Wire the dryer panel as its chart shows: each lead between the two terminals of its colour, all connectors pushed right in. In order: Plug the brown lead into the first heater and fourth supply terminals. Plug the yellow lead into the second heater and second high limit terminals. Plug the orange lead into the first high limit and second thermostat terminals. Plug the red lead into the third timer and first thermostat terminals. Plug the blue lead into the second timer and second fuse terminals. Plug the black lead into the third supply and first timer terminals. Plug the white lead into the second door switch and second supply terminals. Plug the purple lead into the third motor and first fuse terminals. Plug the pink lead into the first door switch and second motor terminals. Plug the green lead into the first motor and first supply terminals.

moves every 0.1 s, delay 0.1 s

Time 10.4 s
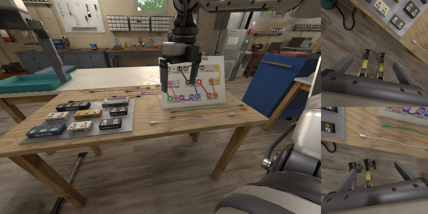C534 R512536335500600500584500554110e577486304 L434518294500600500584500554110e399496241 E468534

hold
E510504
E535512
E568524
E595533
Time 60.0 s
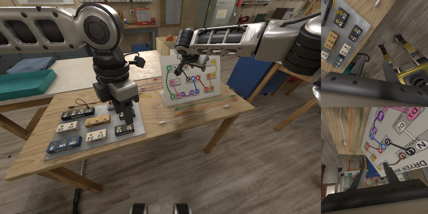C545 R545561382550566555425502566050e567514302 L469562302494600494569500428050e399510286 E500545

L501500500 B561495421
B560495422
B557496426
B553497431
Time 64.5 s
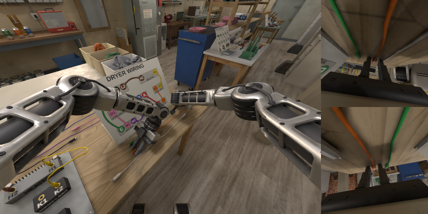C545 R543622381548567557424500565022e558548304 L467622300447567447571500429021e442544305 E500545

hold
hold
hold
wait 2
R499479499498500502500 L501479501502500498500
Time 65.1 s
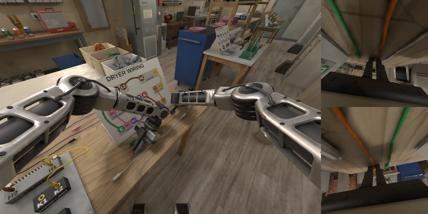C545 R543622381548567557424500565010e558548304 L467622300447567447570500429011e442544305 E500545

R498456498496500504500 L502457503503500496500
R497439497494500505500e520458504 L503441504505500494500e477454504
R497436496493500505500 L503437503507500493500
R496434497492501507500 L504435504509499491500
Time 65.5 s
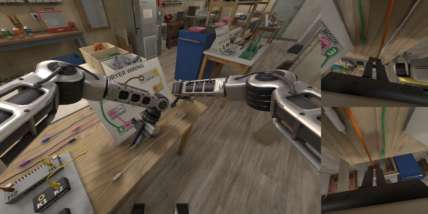C545 R542607380545571553424500565010e565537305 L467607301451572451570500429011e435532306 E500545

R496435496491501508500 L504436504512499488500e469453489
R496441495489500509500 L503443504516500484500e463455483
R494449494488500510500 L502451503519500480500e457463478
R485458487486502512500 L498461503520500479500
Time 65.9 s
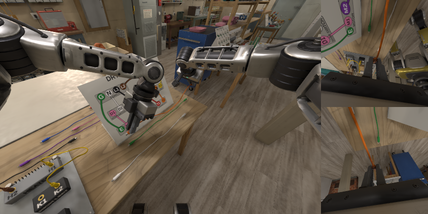C545 R541580378537583543424500565010e570522304 L469580303465588466570500429011e422512301 E500545

R474466477485504513500 L492468503520500479500
R462477465484507515500 L485477502516501483500
R453485457484509515500 L479485502512501487500
R448493453486510514500e490497501 L476493501509501491500
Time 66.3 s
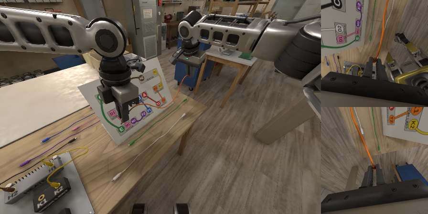C545 R530565369521595522428499569010e568516304 L466566304493600493570500429011e400505289 E500545

R446498452487511514500e490499502 L474497500506501494500
R446500451488511514500 L474499499504501495500
R447502451489510514500 L473500500504501496500
R447503452490510514500 L473501500504501497500
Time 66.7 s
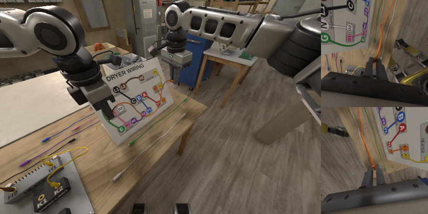C545 R508562348502600502439500579010e564516304 L455563304505600504569500428011e385509277 E500545

R447503452491511514500 L474501499503501497500
R447503451491511514500e494509502 L474501499503501496500
R447502451492511515500 L474501499503501496500
R446502452492510515500 L474501499503501496500
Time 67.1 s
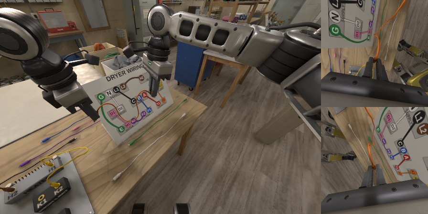C545 R486563328481598490452500587010e561520305 L444564304510599509568500427011e375515264 E500545

R446502453493510515500 L474500500503501497500
R447502453494510516500 L474501500504501497500
R448502452494510516500e486510501 L475501500504501496500
R448501453495510516500e482509501 L475500499503501496500e493513470
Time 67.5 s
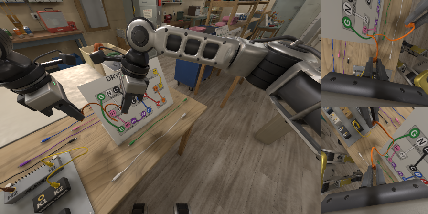C545 R463564308459590485465500594010e556526306 L433564304516598514567500425011e369522250 E500545

R449501455496510516500e478510501 L476500500503501497500
R456500460496509514500e479508500 L479500500503501497500
R466502469497507511500e480506499 L483502499502501498500
R480501483499504507500 L491500500
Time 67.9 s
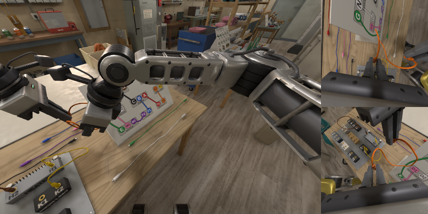C545 R443564289439578486478500598010e547529307 L422565303522596518565500424011e367528238 E500545

R493500494
hold
L500500500
hold
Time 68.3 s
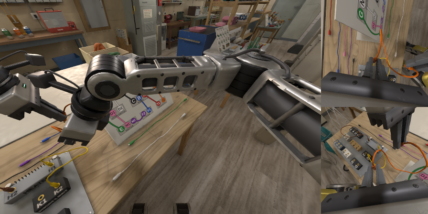C545 R438564284434574488482500598010e544530306 L420564303522596519565500424011e366528236 E500545

hold
R500500500
hold
hold
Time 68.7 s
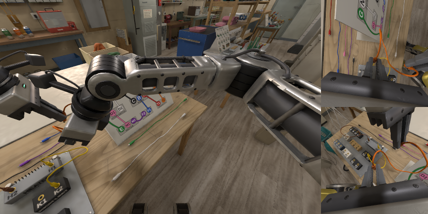C545 R438564284434574488482500598010e544530306 L420564303522596519565500424011e366529236 E500545

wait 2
B499500504
B496500517
B491500534
R499500498 L498500498 B487499550
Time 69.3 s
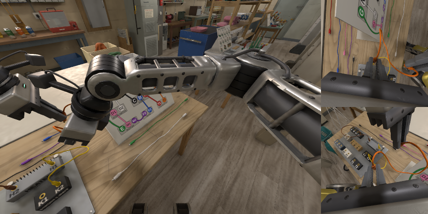C545 R437564284434574488482500598010e544530306 L420564303522596519565500424011e366528236 E500545

B485499561
B484499566
R500500500500499500500 B484499566
B485499560
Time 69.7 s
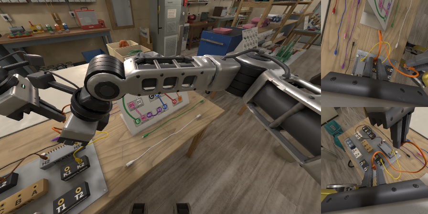C545 R437564284434574488482500598010e544530306 L420564303522596519565500424011e366529236 E500545

B488500549
B492500534
R501500502 B496500517
L501500501
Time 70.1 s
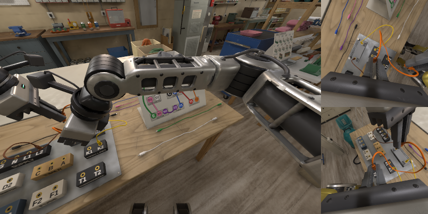C545 R437564284434574487481500598010e544530306 L420564303522596519565500424011e367529236 E500545

hold
L501500501
R500500500500501500500
R500500500 L500500500
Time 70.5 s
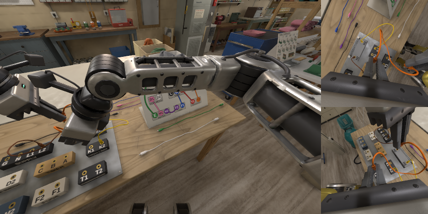C545 R438564284434574487481500598010e544530306 L420564303522596519565500424011e366529236 E500545

hold
hold
R497514497 L498514498505500494500
R495529495500499500500 L496529496510499489500
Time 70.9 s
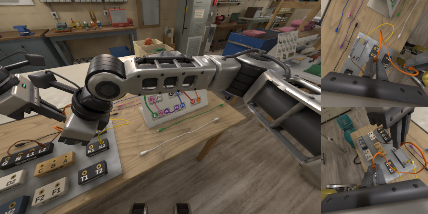C545 R437564284434574488482500598010e544530306 L420564303523595520565500424011e366529236 E500545

R495543495 L496544495513499485500
R498552497 L499552498514499484500e508520449
R500555499500499500500 L500555500512499486500e508514464
R500552500 L500552500509499490500e505506481
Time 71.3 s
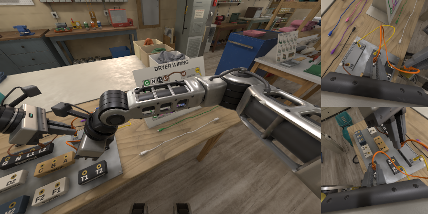C545 R436584283434574487481500598010e543539305 L419584302542583537566500425011e368537217 E500545

R500545500 L500545500506500493500e501499495
R501537500 L500537500504500496500e498493506
R501528500 L499529499503499498500e497490509
R500521500 L500521499502499498500e497491509
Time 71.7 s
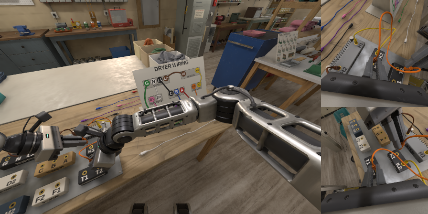C545 R436602282434574486480500598010e542550303 L419602302549575543566500425011e369537214 E500545

R500511500 L500511500
R500503500
L499500500
hold
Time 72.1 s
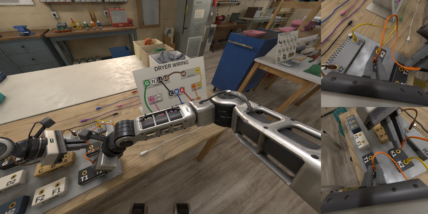C545 R436606282434574487480500598010e542553302 L419606302550574545567500425011e368535216 E500545

hold
hold
hold
L501500501
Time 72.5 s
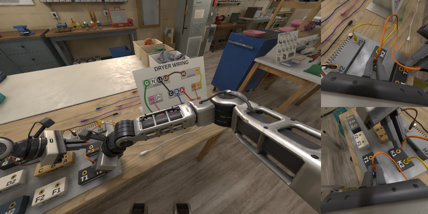C545 R436606282434574487480500598010e542553302 L419606302550574545567500425011e368535216 E500545

hold
L501500501
hold
hold
hold
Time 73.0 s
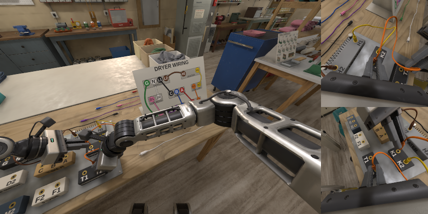C545 R436606282434574487480500598010e542553302 L419606302550574545567500425011e368535217 E500545

R500504500 L500504499
R500508501 L500508499
R500510500 L500509499e498495508
R500510500 L500509500
R500509500 L500510500
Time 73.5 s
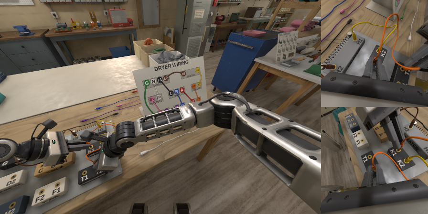C545 R436609283434574487480500598010e542554302 L419608302550574545567500425011e368534219 E500545

R500510500 L500510499
R500512500 L500512499
R500514500 L500514499e498498512
R501512500
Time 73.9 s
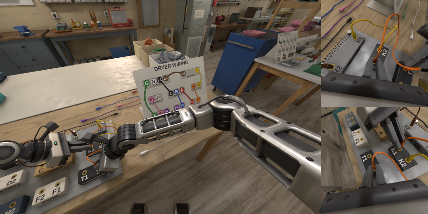C545 R436611283433573487480500598010e542556301 L419611303550574546567501426011e367533221 E500545

L500511499
hold
hold
R501506500 L500506499
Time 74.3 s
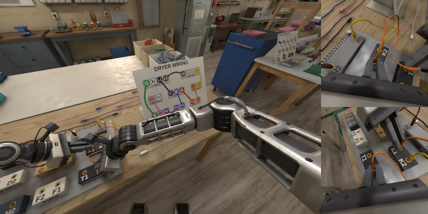C545 R435612283432572487480499598010e542557301 L419612303550573547567502426011e367533222 E500545

R500502500500500496516 L500501499497501501515
R501501500 L500500499
hold
hold
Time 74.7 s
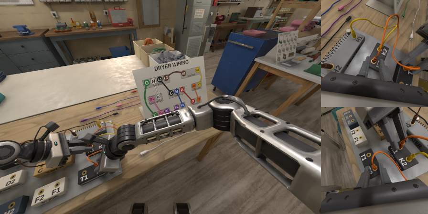C545 R436612283435574487480500598026e542556301 L419611302550574545566500425026e367532221 E500545

R500496500 L499496500
R502479501e503485505 L497479498499500500500
R505459502499500500500e507474509 L496459497498500500500
R508444502e510468510 L494445495497500502500
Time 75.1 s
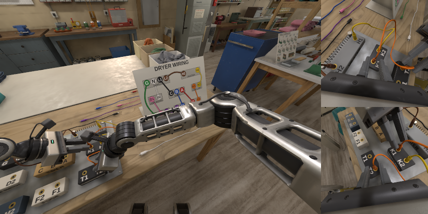C545 R437606283435574487480500598026e542554302 L418605301550575544566499425026e368532219 E500545

R508439502e510465509 L493439495495500505500
R506438502 L494437496491500509500
R504441501 L495439499487500514506
R501449500 L493448513484497517500
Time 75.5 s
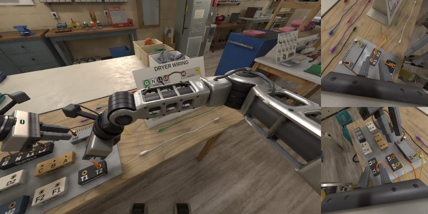C545 R440580284435574486480501598026e546539306 L415579300542583536567499425028e369532211 E500545

R498460500 L490459530484492517509
R495476500 L487475548488486511500
R495490500 L485489561494483505505
R495497499 L483498566499481502500
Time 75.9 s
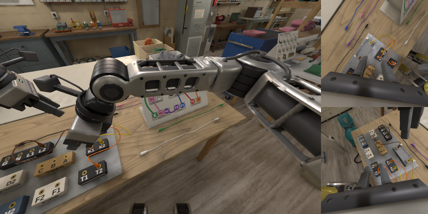C545 R439565284435575486480501598026e545530306 L411564314521595523577498436046e366529236 E500545

R495500499 L483501568501481501503e512494549
R495500499 L483502568501481501500e516494549
R495501499 L483502568502481501500e520493549
R495501499 L483503567502481501500
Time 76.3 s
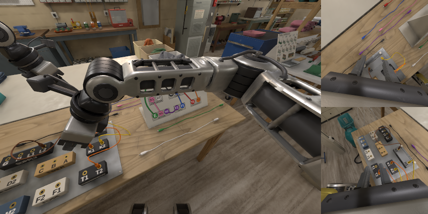C545 R437565283435574486480501598026e543530306 L403565342513595527591499460049e371527258 E500545

R495500499 L484502564502482501500
R496500499 L487502553502484500500
R497500500 L490502540502488501504
L493501523501493501500
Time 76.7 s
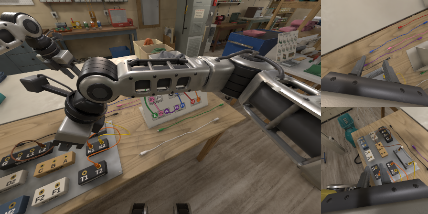C545 R435565283435574486480501598026e541530306 L397565366506595530599499483050e382525278 E500545

L498501509501498501497
hold
hold
hold
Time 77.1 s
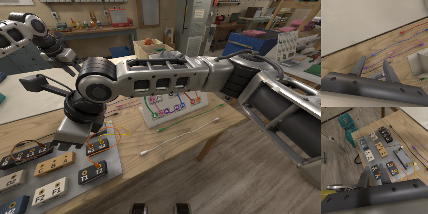C545 R435565283435574486480501598026e541530306 L396565370504595531599501486050e386525282 E500545

hold
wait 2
B496500507
B490500521
R499500498 L498499498 B482499536
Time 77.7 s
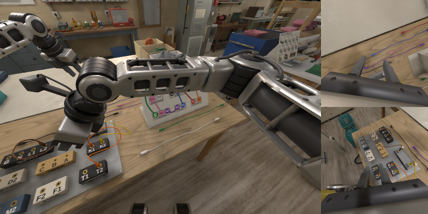C545 R435565283435574486480501598026e541530305 L396566370503595531599501486050e386525283 E500545

B475499549
B470499560
L499499499 B466498568
R499500499 B464497572
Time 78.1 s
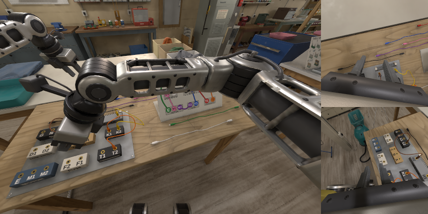C545 R435565283435574486480501598026e543530306 L396565370504595532599501486050e388525286 E500545

B463497573
B464498572
B467498567
B471498559
